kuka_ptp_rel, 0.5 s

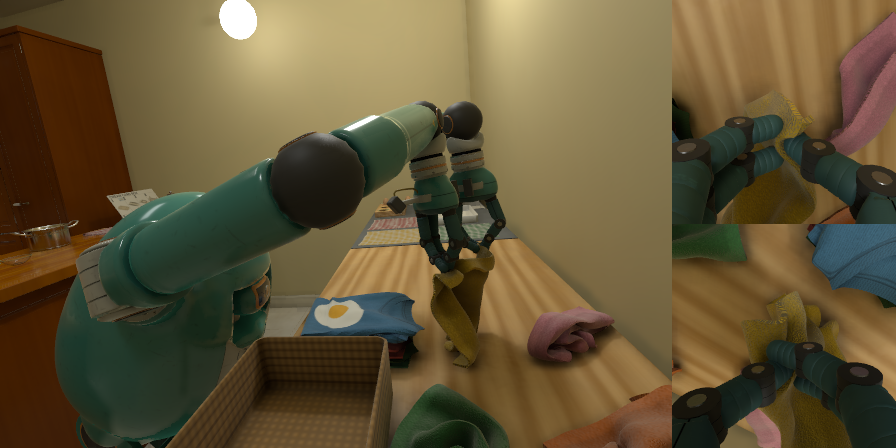R joints 136 44 -74 87 101 -101 -51, 529 -17 957, 12 -6 -99, -57 82 -11, 0, tips 0 -2 144, 12 -3 145, -12 13 146. L joints 141 53 -89 78 -71 91 40, 596 95 955, 9 -1 -100, 96 -25 9, 0, tips 0 8 145, 12 -8 145, -12 -7 144. Torso joints 322. Base. Camera 506 -626 1156, -25 95 -18, 96 23 -12

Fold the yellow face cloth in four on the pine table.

R: PTP_REL {A1 3.39, A2 -0.50, A3 2.34, A4 -1.96, A5 -2.48, A6 -2.55, A7 -20.27}
L: PTP_REL {A1 5.45, A2 6.14, A3 -0.48, A4 7.07, A5 -0.23, A6 0.26, A7 7.27}
